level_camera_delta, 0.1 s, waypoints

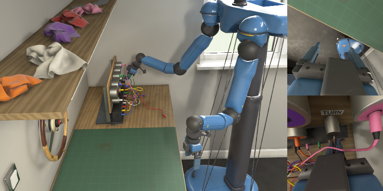R -163 956 2061, -52 82 23, 0 -27 96, 11. L 211 976 1097, 0 100 0, -26 0 97, 94. Base. Camera 1958, -2 48 88, 100 3 0

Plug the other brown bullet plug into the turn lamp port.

R487501499500500500489 L500500500 B500500500
